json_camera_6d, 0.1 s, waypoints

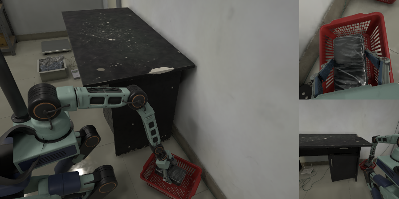R 143 460 1269, 38 72 58, -33 70 -64, 115. Camera 1283, 5 -78 -63
{"arm": {"position": [0.143, 0.460, 1.269], "rotation": [0.860, -0.050, -0.508, -0.335, 0.695, -0.636], "gripper": 0.115}}

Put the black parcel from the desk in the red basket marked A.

{"arm": {"position": [0.143, 0.494, 1.293], "rotation": [0.839, -0.061, -0.540, -0.355, 0.692, -0.629], "gripper": 0.106}}
